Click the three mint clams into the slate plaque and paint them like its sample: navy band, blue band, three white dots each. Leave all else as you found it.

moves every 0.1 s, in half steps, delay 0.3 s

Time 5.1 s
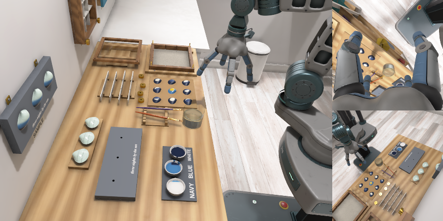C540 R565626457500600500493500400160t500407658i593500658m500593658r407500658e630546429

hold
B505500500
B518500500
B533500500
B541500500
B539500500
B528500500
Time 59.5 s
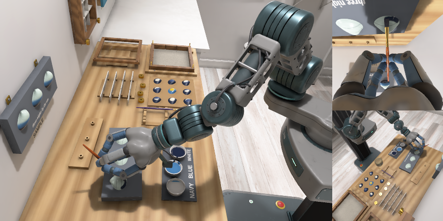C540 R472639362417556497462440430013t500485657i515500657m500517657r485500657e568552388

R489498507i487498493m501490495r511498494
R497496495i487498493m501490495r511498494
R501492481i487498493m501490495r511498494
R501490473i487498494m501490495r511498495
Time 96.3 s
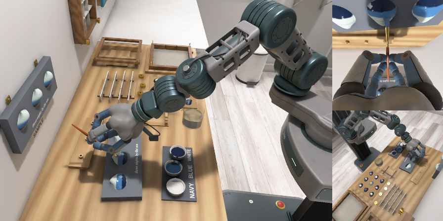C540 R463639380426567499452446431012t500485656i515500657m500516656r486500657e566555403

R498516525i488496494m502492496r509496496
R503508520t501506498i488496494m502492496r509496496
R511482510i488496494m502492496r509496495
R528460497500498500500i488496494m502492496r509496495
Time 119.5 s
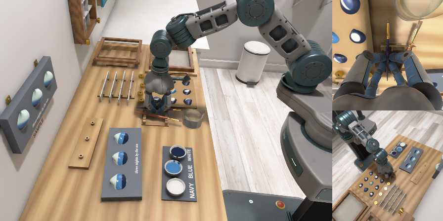C540 R505659444500600500430500429014t500483658i518500658m500516658r484500658e567557438

R500488500
R500472500
R500452500
R500440500
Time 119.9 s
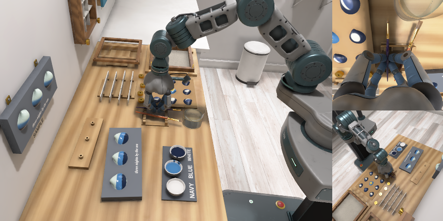C540 R505659444500600500430500429012t500485656i516500657m500515657r484500656e567557438

R500442500
R500454500
R499474498
hold
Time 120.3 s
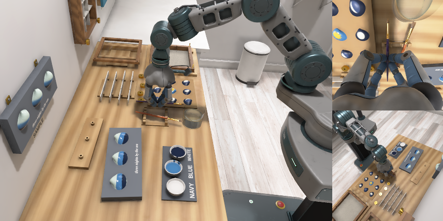C540 R505650444500600500430500429012t500485656i516500657m500515657r484500656e570552438

R500500500
hold
R499500496501500502500
R499496473500500508500
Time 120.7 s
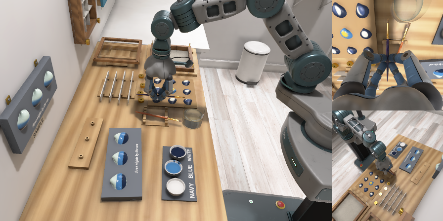C540 R505643443500600500430500429012t500485656i516500657m500515657r484500656e571550437

R501492446500498516500
R502488419498498525500
R502486402498498532500
R504484396498498533500e557474465
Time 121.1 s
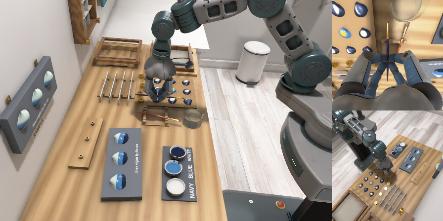C540 R505644443499600500430499429012t500485656i516500657m500515657r484500656e572549436

R505484393498498533500e553480464
R508486395498496533500e546482463
R508488395498496533500
R508488395498498533500
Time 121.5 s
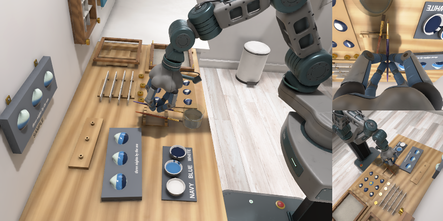C540 R504641422476597499433483428012t500485656i516500657m500515657r484500656e583543429

R510488394498498533500
R512492394498496533500
R514492395498496533500
R514494395498498533500
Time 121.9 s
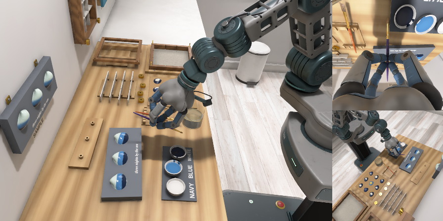C540 R505637399453588497441466427012t500485656i516500657m500515657r484500656e592539421

R517498397498498533500e510526427
R516506401498498533500i493499497r505499498e506536418
R515516414499498529500e494536413
R508534444500498516500e488536431
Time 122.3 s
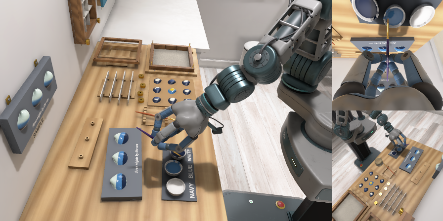C540 R507635376432573495453452426012t500485656i516500657m500515657r484500656e595540409

R503544481500500506500e486534454
R502530501
hold
R500502500
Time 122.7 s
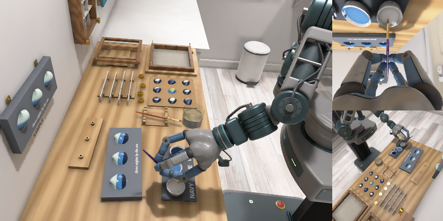C540 R510639358420559494464444425012t500485656i515500657m500515657r484500656e594547392

hold
Rt500504499i493499497r505499498
Ri493499497r505499498
Ri493499497r505499498
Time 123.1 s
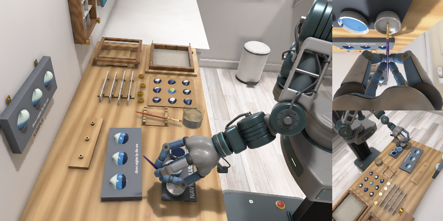C540 R510642358419558494465443426012t500485656i515500657m500515657r484500656e593549389

R500484500i493499496r505499497
R498460499i493499496r505499497
R477454500i493499497r505499498
R442466500t500504498i493499497r505499498
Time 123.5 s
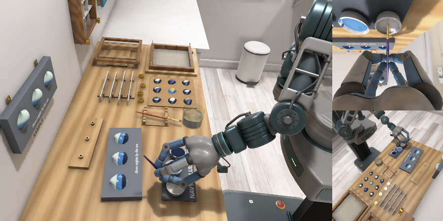C540 R510643358419558494465443426012t500485657i515500657m500515657r484500657e593549390

R415482499i493499497r505499498
R405492500i493499497r505499498
R401498501i493499497r505499498
R401504501i493499497r505499498
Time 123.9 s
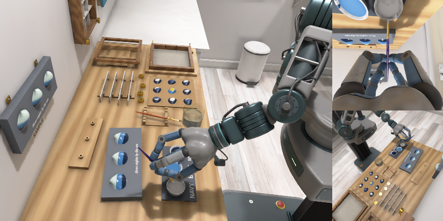C540 R504635358419559494464443426012t500485657i515500657m500515657r484500656e591546393

R411506500i493499496r505499497
R432506499i493499496r505499497
R459504500i493499497r505499498
R484502500i493499497r505499498
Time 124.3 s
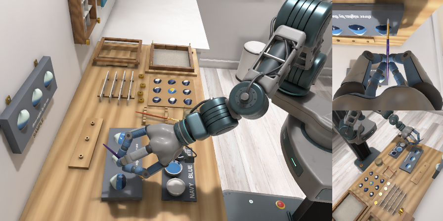C540 R483634358419559494464443426012t500485657i515500657m500515657r484500657e579550393

Ri493499497r505499498
Ri493499497r505499498
Ri493498497r505498498
Ri493498497r505498498
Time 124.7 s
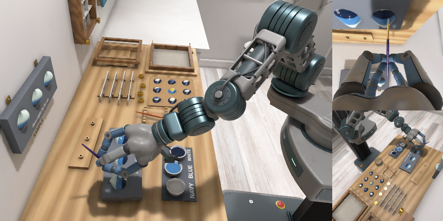C540 R473635358419559494464443426011t500485657i515500657m500515657r484500656e572553392

R500500500i493498496r505498498
Ri493498496r505498498
Ri493498497r505498498
R496506499i493498497r505498498
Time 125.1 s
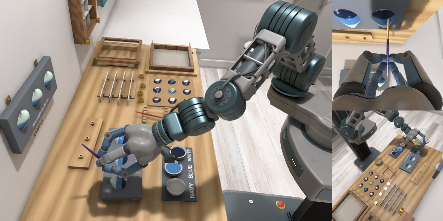C540 R473635358419558494465443426012t500485657i515500657m500515657r484500657e572553392

R491516498502498499500i493498497r505498498
R487522499i493498497r505498498e487518497
R486518502i493498497r505498498e489516499
R493512504i493498497r505498498e494510502
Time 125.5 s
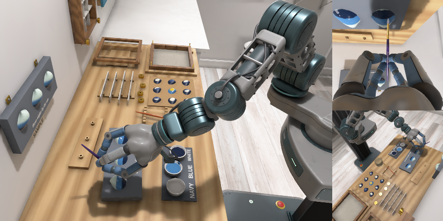C540 R473635358419558494465443426012t500485657i515500657m500515657r484500657e572553392

Ri493498497r505498498
R502496499i493498496r506498497
R505488497i493498496r506498497
R507490504i493498496r506498497
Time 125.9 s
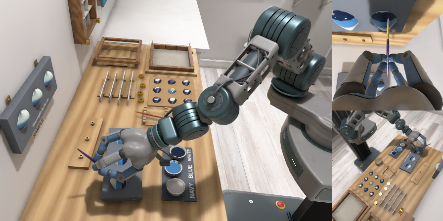C540 R470639358419559493465444425011t500485657i515500657m500515657r484500657e570557391

R506496517i493498497r505498498
R501502520i493498497r505498498
R494510510i493498497r505498497
R492510500i493498497m499495498r506498497
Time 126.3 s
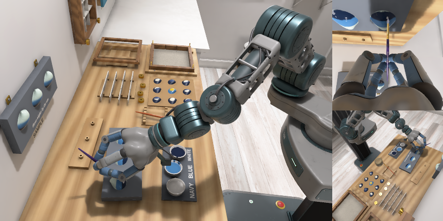C540 R471638358419559493465444425011t500485657i515500657m500515657r484500657e571556391

Ri493498497r506498497
R502498501i493498497r505498498
R509490502i493498497r505498498
R506490509i493498497r505498498
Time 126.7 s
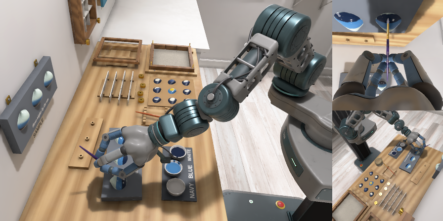C540 R471639360419559493465444425012t500485657i515500657m500515657r484500657e570556392

R499494519i493498497r506498498
R492502517i493498497r506498498
R491510504i493498496r506498497
R493512498i493498497r506498497
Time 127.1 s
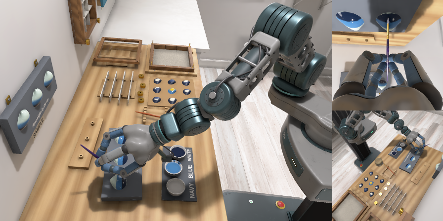C540 R472638361419559493465444425012t500485657i515500657m500516657r484500657e571555393

Ri493498497r506498497
R502496501i493498497r505498497
R507488504i493498497r505498497
R509482512i493498496r505498497
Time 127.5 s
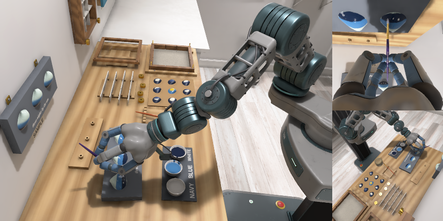C540 R470639363419559493465444425012t500485657i515500657m500516657r485500657e570556394

R507476521i493498497r505498498
R504482540i493498497r506498498
R501490560i493498497r506498498
R498498565i493498496r506498497
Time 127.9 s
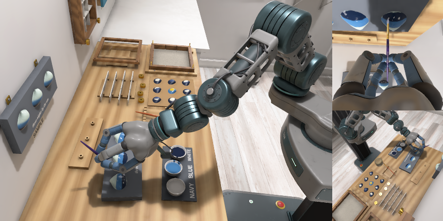C540 R471637364419559493465444425012t500485657i515500657m500516657r484500656e571554395

R497500552i493498496r506498497
R499502529499500498500i493498497r506498497
R499500511i494498497r505498497
Ri493498497r505498497
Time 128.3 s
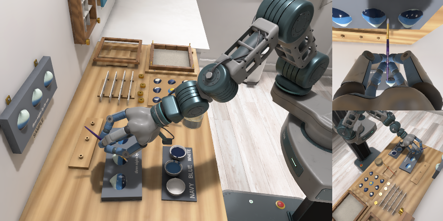C540 R472635375419559493465444425012t500485657i515500657m500516657r484500657e573551403

R500500500i493498497r505498497
Ri493498497r506498498
Ri493498497r506498498
Ri493498497r506498498
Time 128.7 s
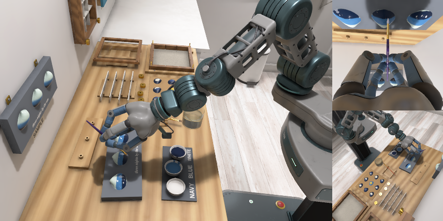C540 R471635379420559493465444425012t500485657i516500657m500516657r484500657e574550405

Ri493498497r506498497
Ri493498497m499496498r506498497
R496506499501500502500i493498497r506498497
R489516497i493498496r505498497
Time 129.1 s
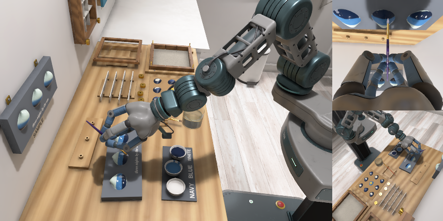C540 R472635379420559493465444425012t500485657i515500657m500516657r484500657e574550405

R485522498499502502500i493498496r505498497
R488520501i493498496r505498497
R493512504i494498497r506498497
Ri494498497r506498498
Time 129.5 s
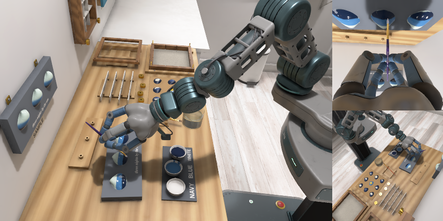C540 R470636379419559493465444425012t500485657i515500657m500516657r485500657e572551404

R502496499i494498497r506498498
R508490498t500504498i493498497r506498497
R509488504i493498497r506498497
R506494517i493498497m499495498r506498497e513500517
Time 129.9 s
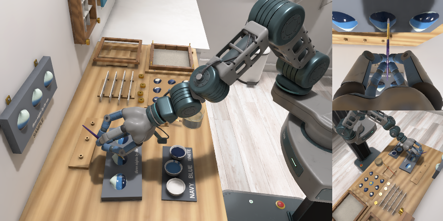C540 R469639379419558494465443426012t500485657i515500657m500516657r484500657e570554404

R501504518i493498497m499495498r505498497e505506513
R495512512i493498497r505498497
R492512500i493498497r506498497
Ri493498497r506498498
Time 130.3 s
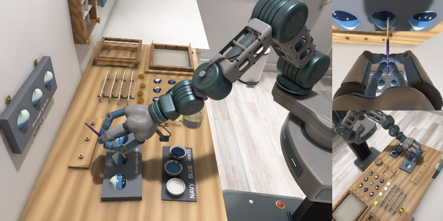C540 R470638380419558494465443426012t500485657i516500657m500516657r485500657e572553405

R504494501i494498497m499495498r506498498
R508488500i494498496r506498497
R506490507i493498497m499495498r506498497
R499496519i493498497r506498497
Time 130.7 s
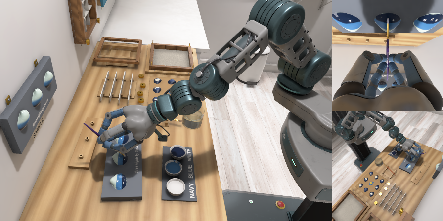C540 R469639381419558494465443426012t500485657i515500657m500516657r484500656e571554406

R492504518i493498497r505498497
R491510506i493498497r505498497
R493512498i493498496r505498497
Ri493498496r505498497
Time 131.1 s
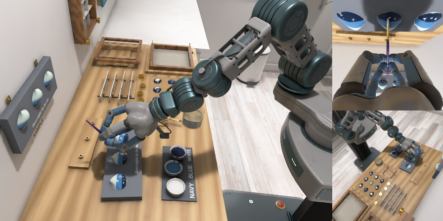C540 R470638383419558494465443426012t500485657i516500657m500516657r485500657e572553407

R502496501i494498497r506498498
R507488504i494498497r506498497
R509480510i494498497r506498497
R507476519i494498497r506498497
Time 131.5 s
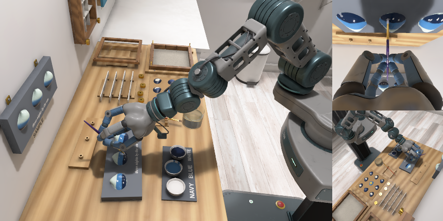C540 R468640384419558494465443426012t500485657i515500657m500516657r484500656e571554407

R504482538i494498497r505498497
R499492560i494498497r505498497
R496498565i494498497r505498497
R497500552i494498497m499495497r505498498
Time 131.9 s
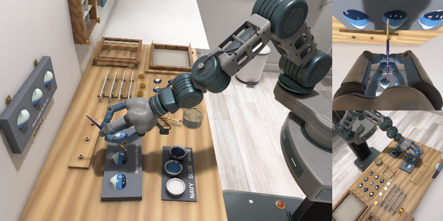C540 R470636386419558494465443426011t500485657i516500657m500516657r485500656e573551409

R497500530i494498497r505498498
R499500511i494498497r505498498
Ri494498497r506498498
Ri494498497r506498498
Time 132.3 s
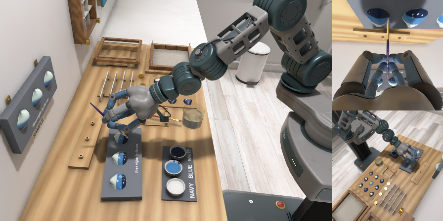C540 R470635398419558494465443426011t500485657i516500657m500516657r484500656e575550417

Ri494498497r505498498
Ri494498497r505498497
Ri494498497r505498497
Ri494498497r505498497
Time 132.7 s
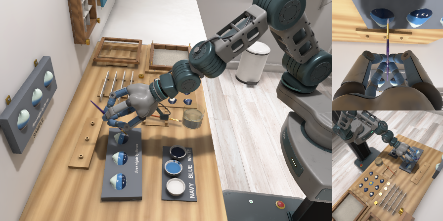C540 R469635400419558494465443426011t500485657i516500657m500516657r485500657e575550417

Ri494498497r505498498
R496508499i494498497r505498498
R489518497501500502500i494498497r505498498
R485522498i494498497r506498497
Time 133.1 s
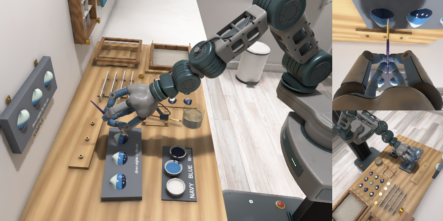C540 R469635400419558494465443426011t500485657i516500657m500516656r485500656e575550417

R488520501i494498497r506498497
R493512504i494498497r505498497
Ri494498497r505498498
R502496499i494498497r505498498
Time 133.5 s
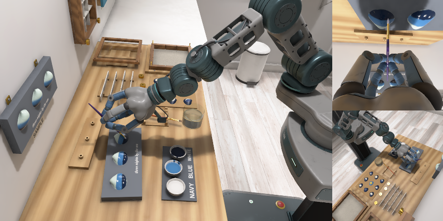C540 R467638399418557494465443426011t500485657i516500657m500516656r484500656e572552417

R507490496i494498497r506498497
R509490504i494498497r506498497
R508494516i494498497r506498497
R503502520i494498497r505498498
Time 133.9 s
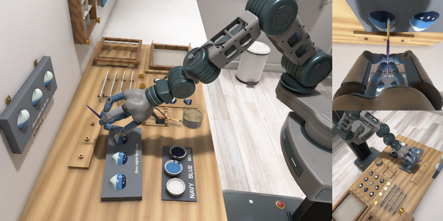C540 R467639400418557494465443426011t500485657i516500656m500516656r484500656e571553417

R496510509i494498497r505498498
R492512502i494498497r505498498
Ri494498497r506498497
R502496501i494498497r506498497
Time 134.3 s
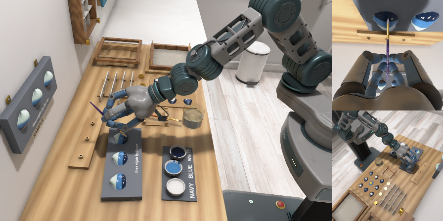C540 R468638402418557494465443426011t500485657i516500657m500516656r485500656e573552418

R508488500i494498497r506498497
R508490506i494498497r506498497
R503496518i494498498r505498498
R497504519i494498498r505498498
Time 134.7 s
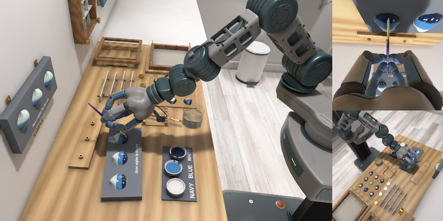C540 R467639402418557494465443426011t500485657i516500656m500516656r485500656e572552418

R492510508i494498498r505498498
R491510498i494498497r506498497
R495506497i494498497r506498497
R502498501i494498497r505498497
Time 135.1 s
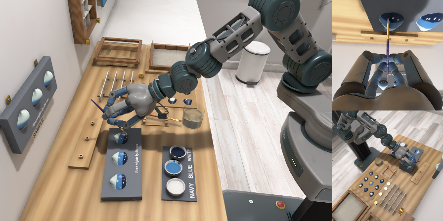C540 R468638405418557494465443426011t500485657i516500657m500516656r484500656e573552420

R509490502499500502500i494498497r505498497
R520478507499496502500i494498497r505498498
R535466514497494503500i494498497r505498498
R557464522493488506500i494498497r505498498e563474544
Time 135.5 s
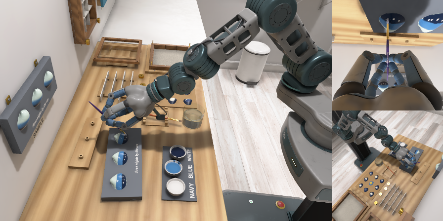C540 R467639405418557494465443426012t500485657i515500657m500516657r485500656e572552420

R581468533490482509500i494498497r505498498
R596472543487476512500i494498497r505498498
R598474545487474512500i494498497r505498497
R596474543487476512500i494498497r506498497
